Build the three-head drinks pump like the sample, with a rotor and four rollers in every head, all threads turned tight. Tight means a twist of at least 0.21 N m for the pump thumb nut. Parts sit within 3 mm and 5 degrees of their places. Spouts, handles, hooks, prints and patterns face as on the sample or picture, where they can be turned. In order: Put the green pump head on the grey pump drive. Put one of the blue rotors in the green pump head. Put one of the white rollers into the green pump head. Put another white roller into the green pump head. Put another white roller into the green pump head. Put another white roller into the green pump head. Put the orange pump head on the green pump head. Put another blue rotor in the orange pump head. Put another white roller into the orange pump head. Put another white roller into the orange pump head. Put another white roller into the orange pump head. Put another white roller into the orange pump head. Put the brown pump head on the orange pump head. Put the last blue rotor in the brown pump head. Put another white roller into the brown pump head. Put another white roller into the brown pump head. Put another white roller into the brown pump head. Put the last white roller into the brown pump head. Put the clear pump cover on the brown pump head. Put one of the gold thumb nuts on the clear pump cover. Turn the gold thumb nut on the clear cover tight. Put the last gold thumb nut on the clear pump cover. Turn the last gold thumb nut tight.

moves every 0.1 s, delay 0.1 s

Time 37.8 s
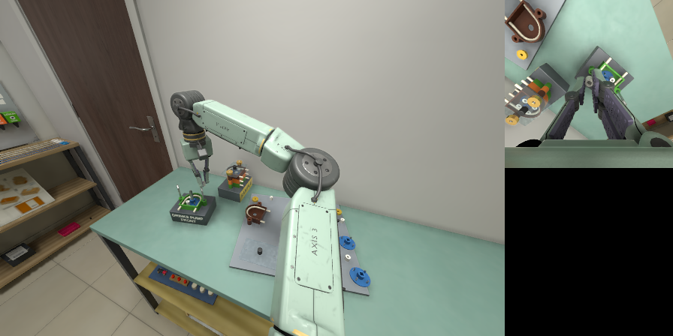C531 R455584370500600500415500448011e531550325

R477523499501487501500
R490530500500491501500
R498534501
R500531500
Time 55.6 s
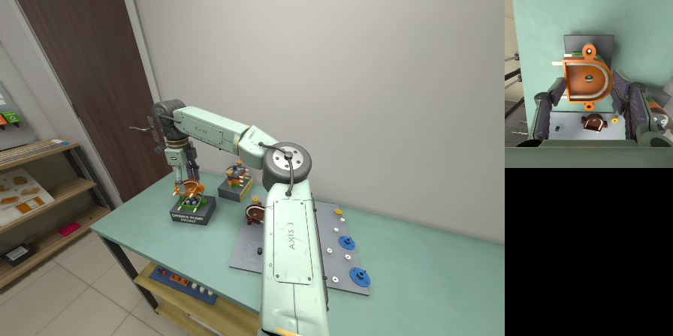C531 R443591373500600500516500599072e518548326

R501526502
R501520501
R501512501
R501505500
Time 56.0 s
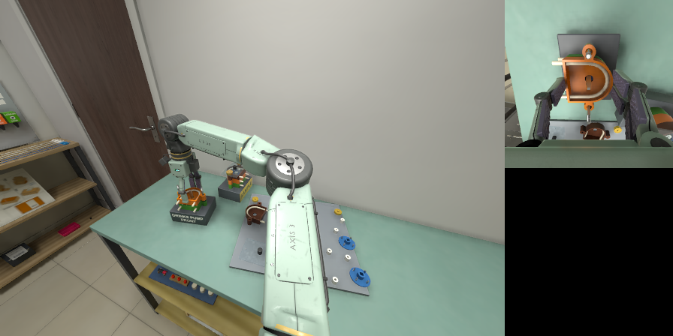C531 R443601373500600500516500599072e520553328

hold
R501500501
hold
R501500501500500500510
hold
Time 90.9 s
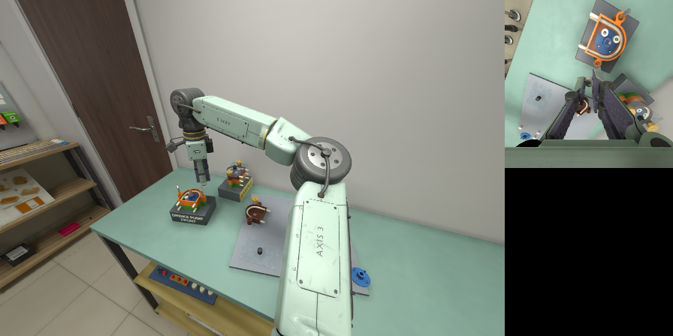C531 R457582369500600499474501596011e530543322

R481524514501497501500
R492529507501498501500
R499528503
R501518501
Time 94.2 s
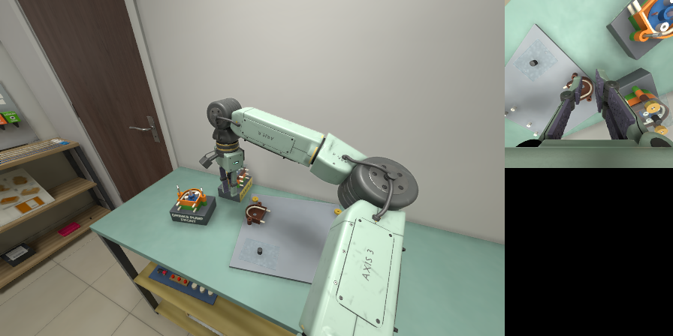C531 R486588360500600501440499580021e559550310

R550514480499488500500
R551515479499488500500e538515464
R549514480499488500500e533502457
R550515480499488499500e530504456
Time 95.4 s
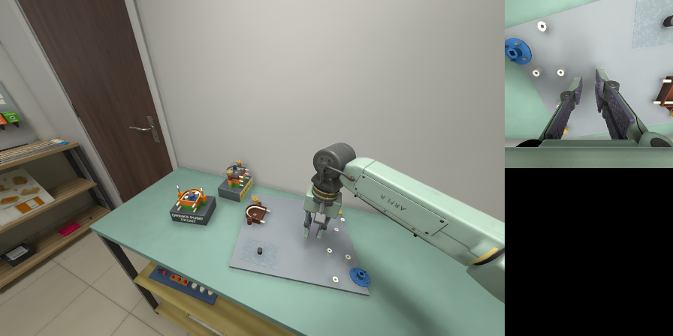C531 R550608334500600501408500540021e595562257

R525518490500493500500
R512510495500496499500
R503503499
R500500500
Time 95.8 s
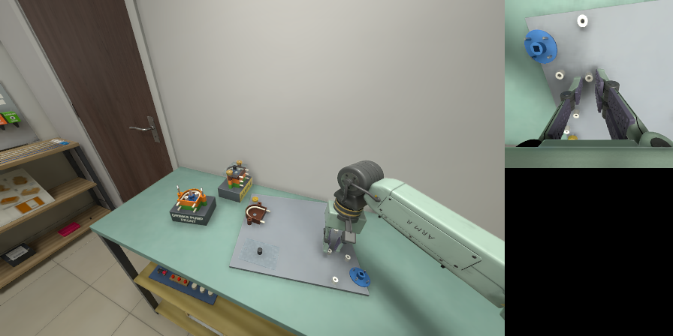C531 R561616329499600500405499530021e597569247

hold
hold
hold
R499505500
R499510500
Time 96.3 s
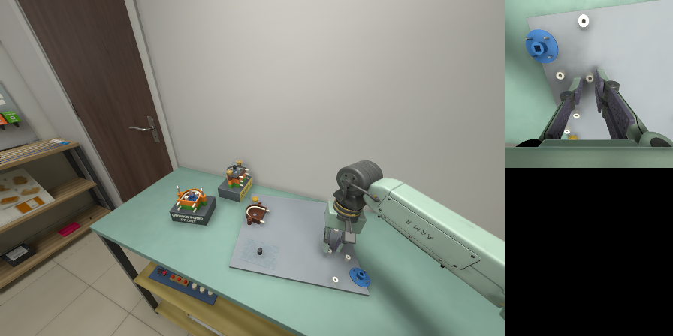C531 R561616329500600500405500530021e597569247

R500511500
R500508500500500500488
R500505500
hold
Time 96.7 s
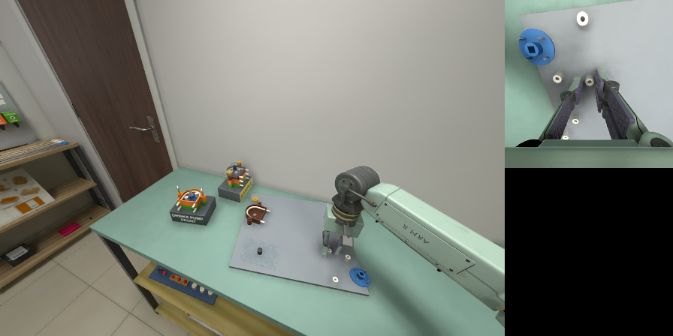C531 R561620329500600500405500530019e597571247

R500501500
hold
hold
R498489501500499500497
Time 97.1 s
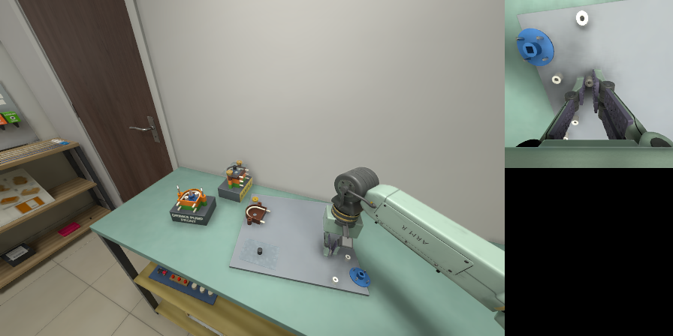C531 R561620329500600500405500530011e597571247

R494477502500497500500
R480469507500493500500e496481515
R465469512500490500500e490465524
R455472516500488500500e487464532
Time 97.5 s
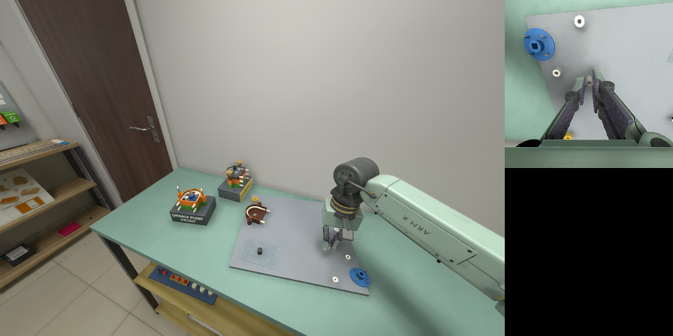C531 R557612330500600500403500525011e596567250

R451475517500487500500e487474537
R450478518500487501500e486483541
R451481518500488501500
R449482518500488500500e481493547
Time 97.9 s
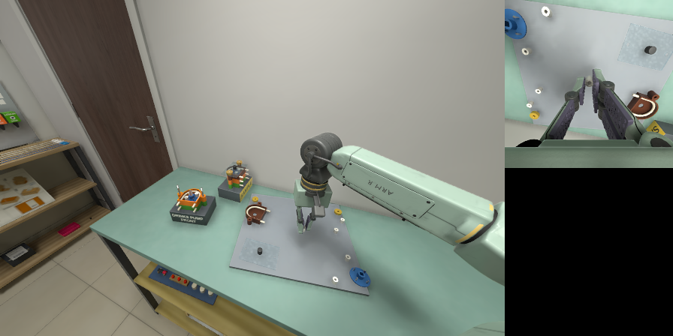C531 R537601337500600500400500507011e590554266

R449483518500488500500e479496547
R449485518500488501500e475492544
R449486518501487501500
R449487518501487500500
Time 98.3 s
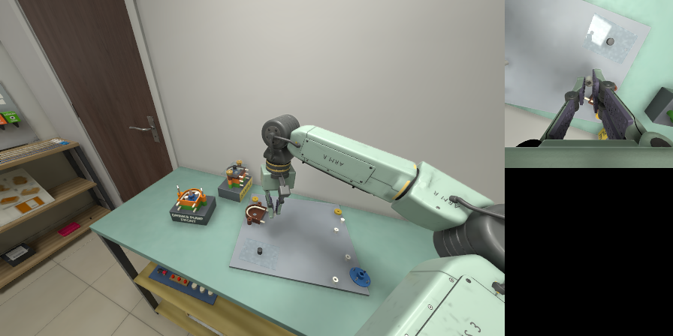C531 R515593345500600499401500488011e580550286

R449487518500488500500
R448488518500488501500
R449490518501488501500
R448491518501487500500
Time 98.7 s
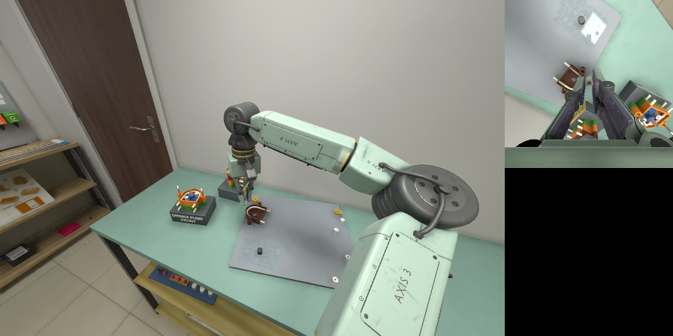C531 R493588353500600499405500470011e565547303

R447492518500487500500
R447494519500488500500
R447497520501488501500e451498523
R447501519501487501500
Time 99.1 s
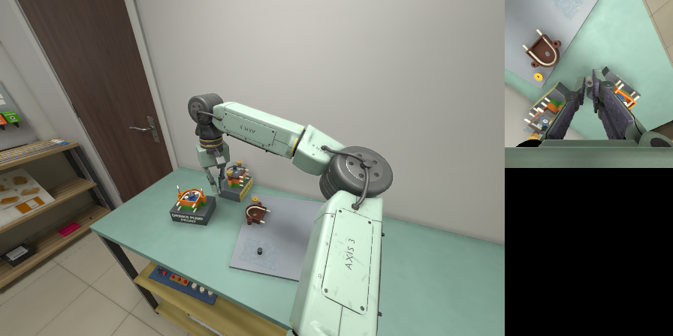C531 R470584361501600499412500452011e545545317

R450505518501488500500
R462513514501490500500
R477519509501493501500
R490524505501496501500
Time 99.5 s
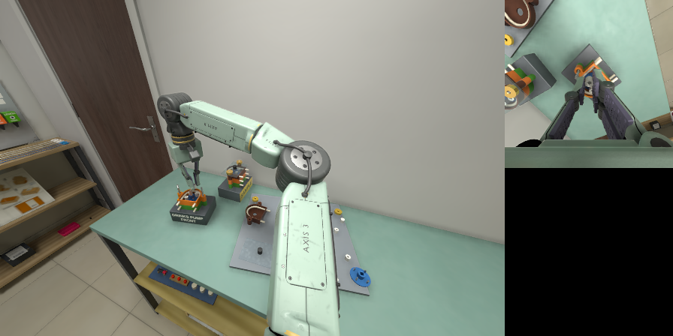C531 R449586368501600499422500438011e525547325

R497526502
R500517500
R501506500
hold
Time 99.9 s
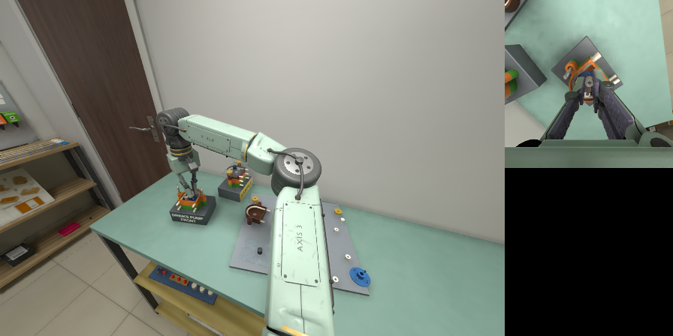C531 R446596369500600500424500435011e524551327

hold
R500505500
R500509500
R500509500
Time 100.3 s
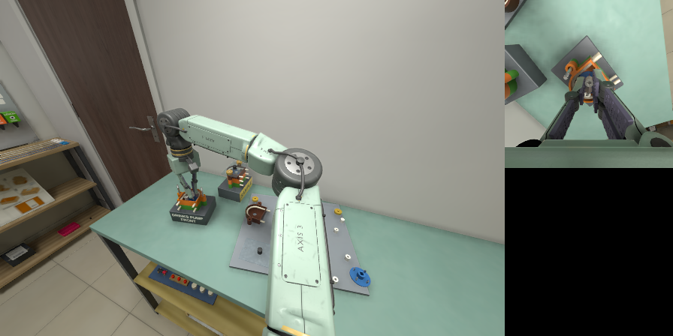C531 R446596369500600500424500435011e524552327

R501508500
hold
hold
hold
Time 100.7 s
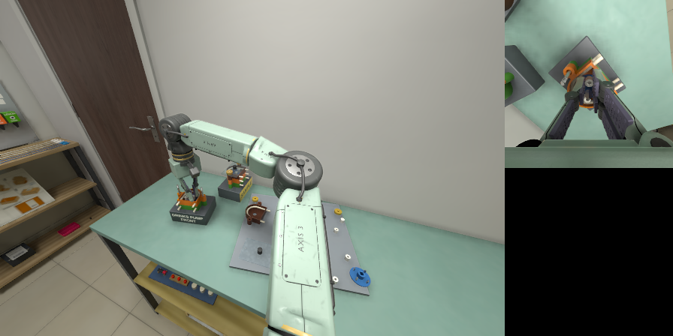C531 R446599369500600500424500435011e525553327

R500500500500499500506
hold
hold
hold
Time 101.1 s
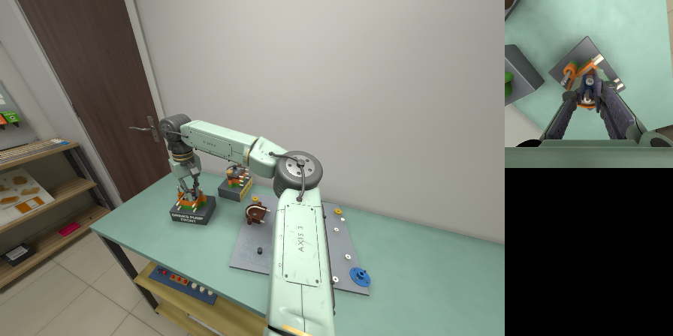C531 R446599369500600500424500434017e525553327

R499490500
R500472500500501500500
R503466500500503500540
R508474500500506500540
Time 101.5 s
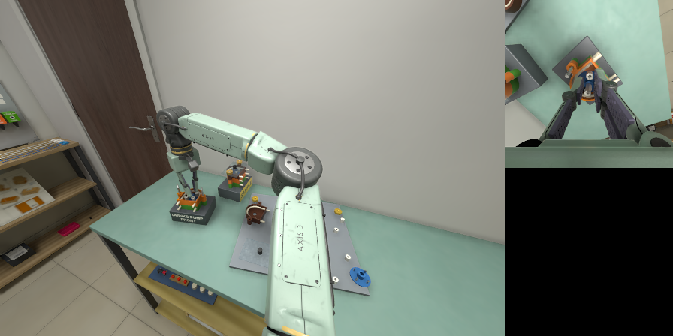C531 R447592369500600500424500435017e524551327

R521485500500512500540
R540491500500520500540
R551498500500524500540
R555504500500525500540e544494481
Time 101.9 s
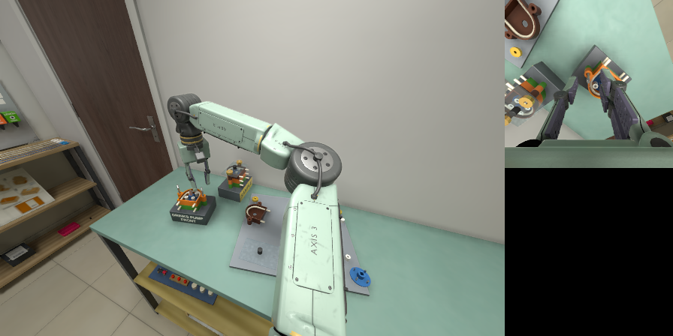C531 R459586369500600500411500454040e531547323

R553510500499525500540
R554515499499526500533
R551520500500525500500
R549525500500525499500
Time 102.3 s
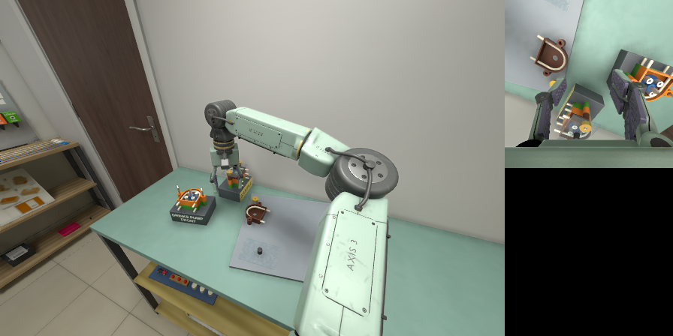C531 R482591369500600500400500491075e550546314

R545531500499526500500
R539538500499526500500
R529539500500523500500
R517536500500519500500
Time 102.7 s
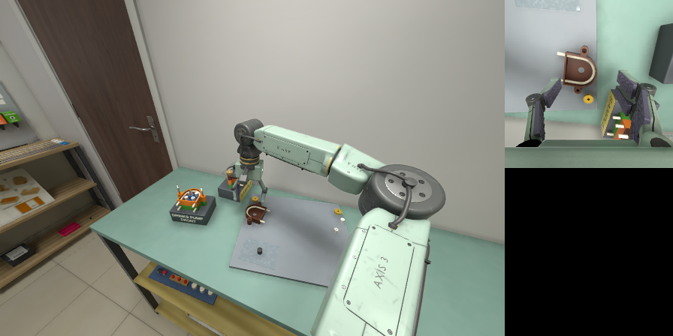C531 R500605369500600500404500529086e563550306

R507525500500512500500
R502511500500505499500
hold
R500499500
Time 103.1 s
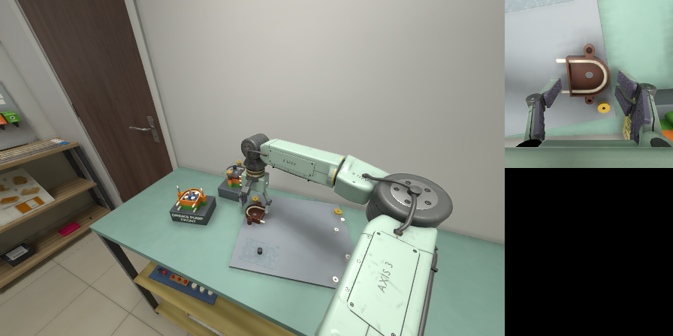C531 R503614369500600500410500543086e567554305

R500500500
R500503500
R499508501
R500513501
R500515500
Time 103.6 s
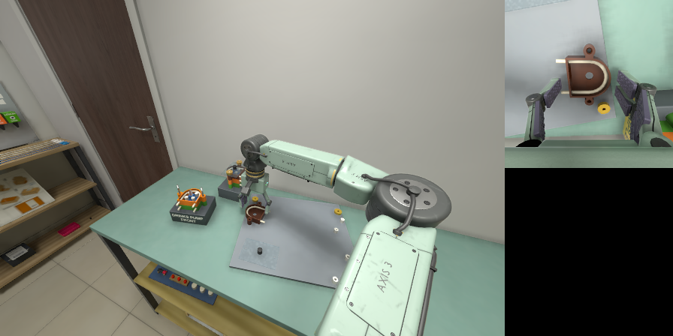C531 R503616369500600500410500543086e567554305

R500512500500500500481e501502500
R500506500
R500502500
hold
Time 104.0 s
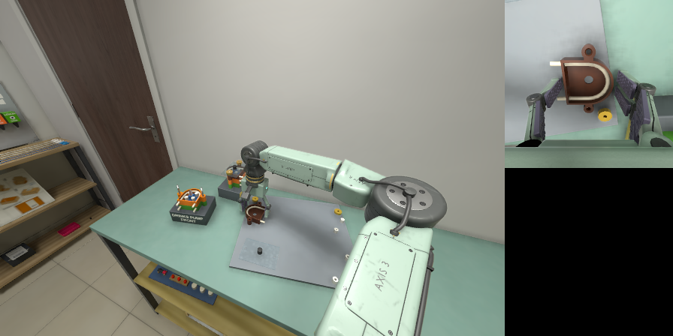C531 R503620369500600500410500543083e567556306

hold
hold
hold
R500500500500500500492
hold
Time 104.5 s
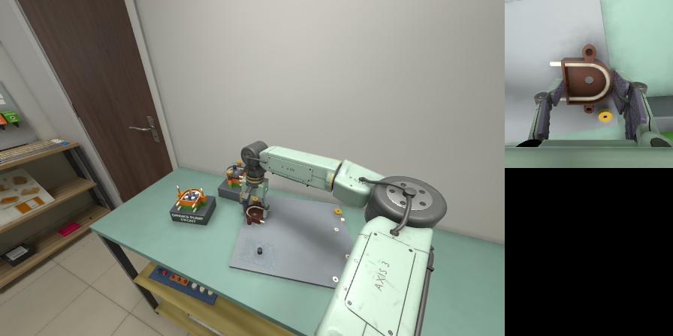C531 R503620369500600500410500543072e567556306

hold
R499482500500505500500
R496464500500511500500e496490499
R488453500500518500500e491490504
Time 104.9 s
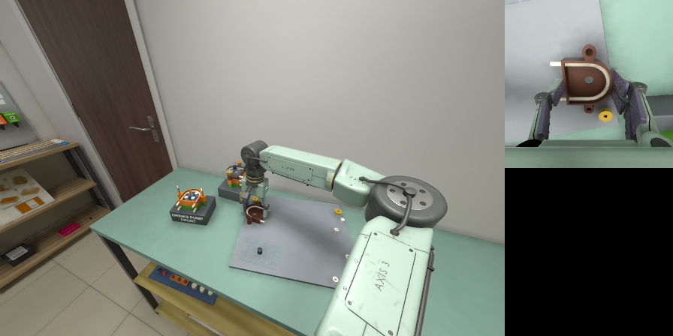C531 R503618369500600500411500546072e567554305

R479454501500523500500
R470457502500524500500e476484512
R463461502500525500500e471489517
R457467503500526500500
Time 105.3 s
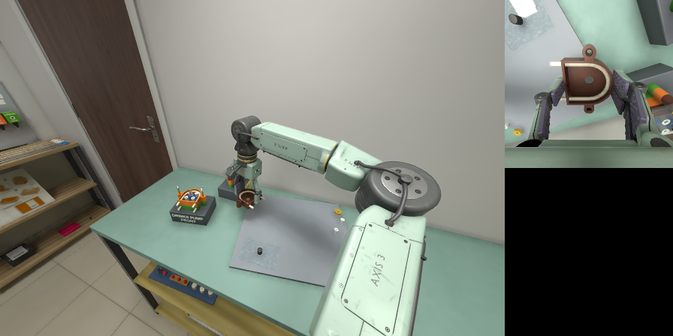C531 R495598370500600500429500570072e561548308

R454473503500525500500
R451477503500525500500e461494519
R450482503500525500500e460499519
R448487504500525501500
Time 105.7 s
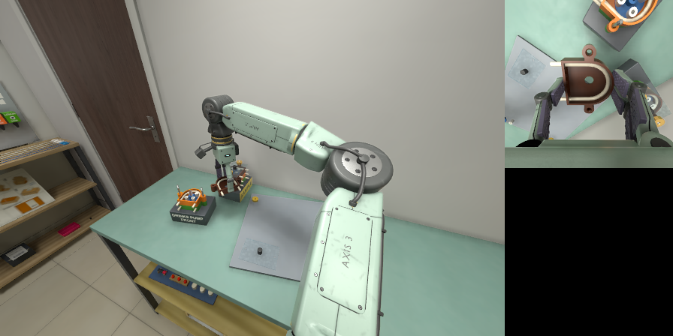C531 R476586371501600500461500592072e544543316

R447490503501525501500
R449497503501525500500
R453504503501523500500
R467510503501517500500e473508509
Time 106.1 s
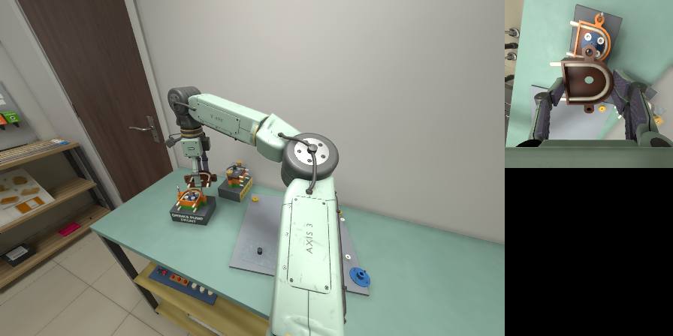C531 R453582372500600499497501600072e525541322

R482512502501512501500e488514509
R494508501500506501500e498511506
R499503500
hold
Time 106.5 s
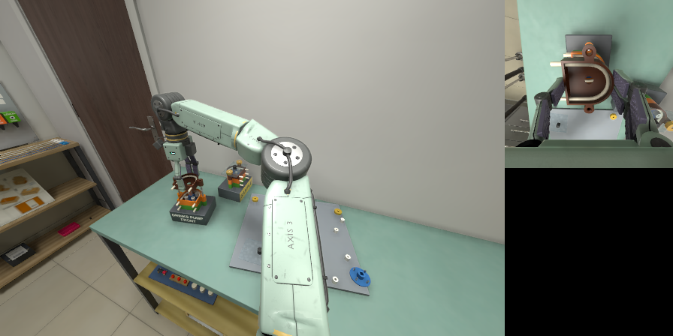C531 R443586373500600500516500599072e517545325

hold
R500503500
R500506500
R500509500
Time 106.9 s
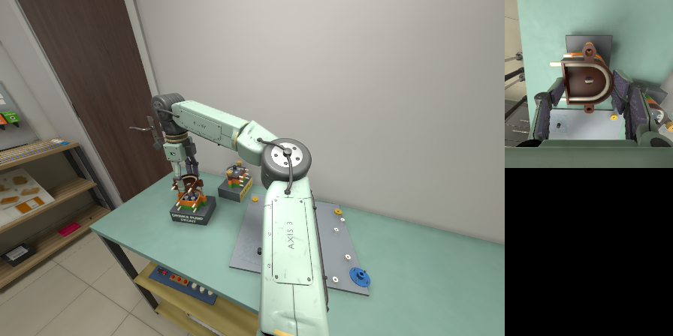C531 R443586373500600500516500599072e517545325

R500511500
R501519501
R502525501
R501521501
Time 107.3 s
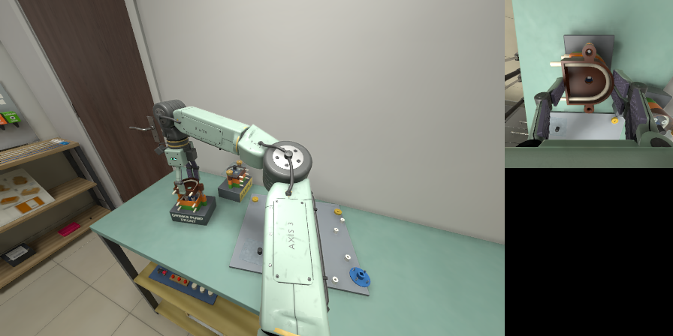C531 R443592373500600500516500599072e519548326

R501512501
hold
hold
hold
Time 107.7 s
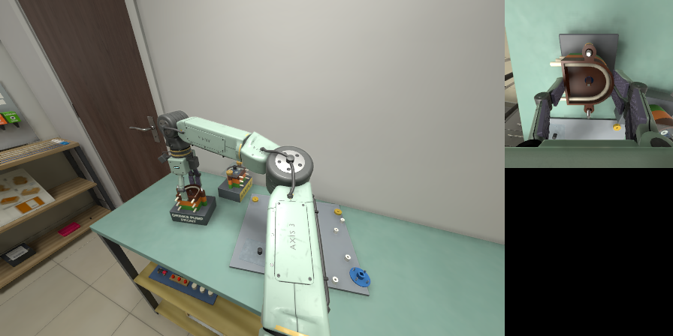C531 R444598373500600500516500599072e520550327

R501500501500500500510
hold
hold
hold
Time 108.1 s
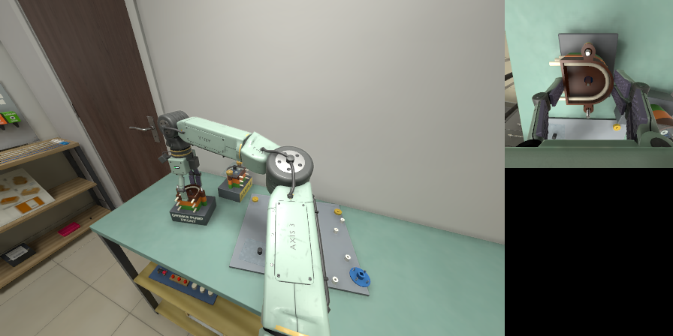C531 R444598373500600500516500599079e520551327

R500492499
R501478499500502500500
R508470496500506500460
R519472490500509500460
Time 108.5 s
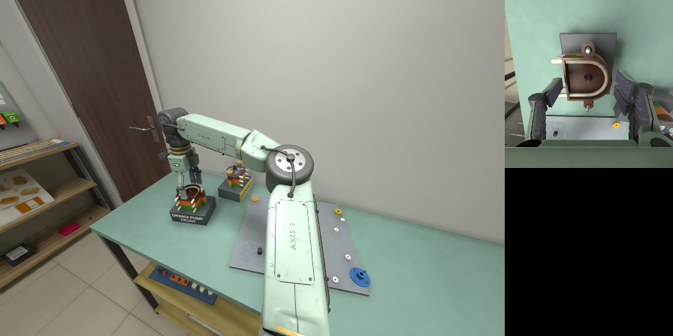C531 R444594373500600500518500598082e520549326

R532480485500513500460
R541487481500515500460e542494486
R547493478500516500460e548502485
R549498477499516500500e549502481
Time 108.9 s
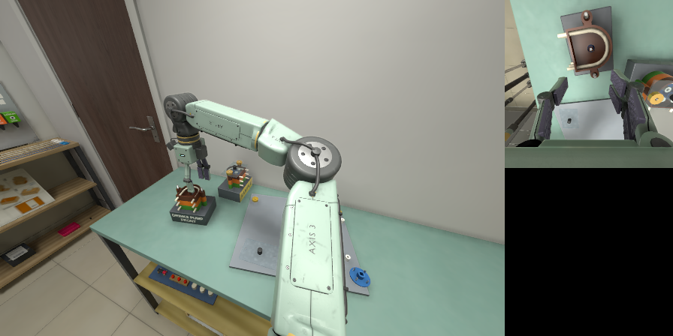C531 R456585367500600501535500594063e532543321

R550501477499517500500e548499476
R550503477499517500500
R548505477499517499500
R549507477499517499500
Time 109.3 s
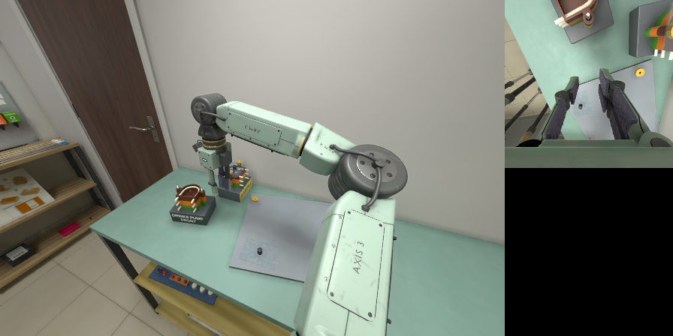C531 R477584358499600501556500583031e553543311

R549508478499517500500
R549508478499516500500
R549509477499516500500
R548510477499517500500
